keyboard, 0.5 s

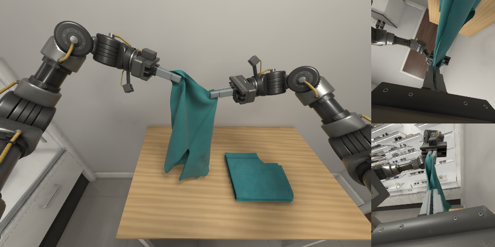R 93 254 433, -99 11 -13, -13 0 99, 4. L -26 195 425, 94 33 -13, 8 16 98, 4. Base. Head 0 42. Camera 778, 0 67 74, 100 0 0

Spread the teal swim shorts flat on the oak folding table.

R> a7 f10 w1 e4 l1 x4 L> a14 r33 w8 i8 q3 j5
